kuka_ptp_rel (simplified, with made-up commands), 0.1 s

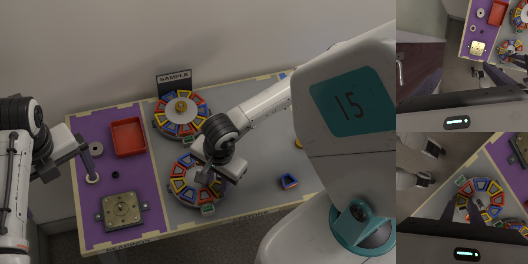R joints 84 11 -99 95 -97 80 -25, 404 9 37, 0 0 -100, 95 32 0, 34. L joints 126 53 -113 88 111 -97 31, 480 340 284, 0 0 -100, 0 -100 0, 128. Torso joints 382. Camera -10 344 1140, 44 -30 -85, -57 -82 -1

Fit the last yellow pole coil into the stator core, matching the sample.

R: GRIP(49.0)
